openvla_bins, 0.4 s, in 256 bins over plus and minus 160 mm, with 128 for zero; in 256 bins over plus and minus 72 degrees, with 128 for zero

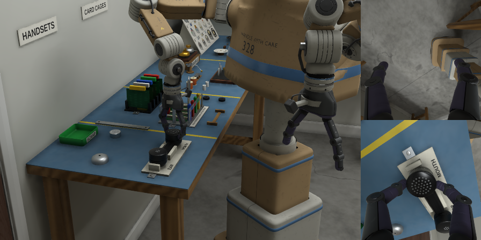R -25 43 1651, 2 92 40, 67 29 -68, 51, tips 0 -33 145, 0 34 146. L 288 68 1052, 2 92 40, -57 -32 76, 126, tips 0 75 146, 0 -74 147. Base. Camera 754, -2 -92 -40

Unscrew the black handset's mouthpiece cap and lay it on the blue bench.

128 128 128 127 52 95 74 128 128 128 128 128 128 128 128 128 128 128 128 255 128 128 128 128 128 128 128 128 128
